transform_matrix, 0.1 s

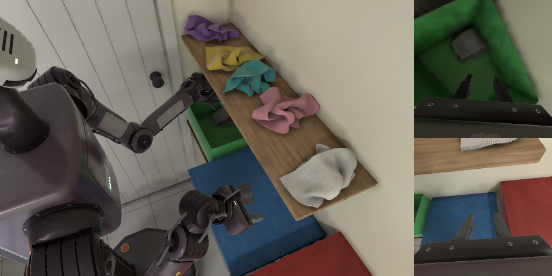R 453 -174 1112, 71 0 -71, 0 -100 0, 40. L 607 411 892, 41 1 -91, 73 -60 32, 44. Base. Camera 261 -399 1800, 19 58 -79, 93 -37 -5
right matrix: 0.706 -0.004 0.708 0.453 -0.002 -1.000 -0.003 -0.174 0.708 0.000 -0.706 1.112; gripper: 0.040
left matrix: 0.544 0.733 0.408 0.607 0.800 -0.599 0.009 0.411 0.251 0.322 -0.913 0.892; gripper: 0.044
base: 0.000 0.000 0.000

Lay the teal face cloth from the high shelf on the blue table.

right matrix: 0.706 -0.004 0.708 0.453 -0.004 -1.000 -0.002 -0.174 0.708 -0.001 -0.706 1.112
left matrix: 0.613 0.652 0.446 0.599 0.726 -0.687 0.007 0.397 0.312 0.320 -0.895 0.905
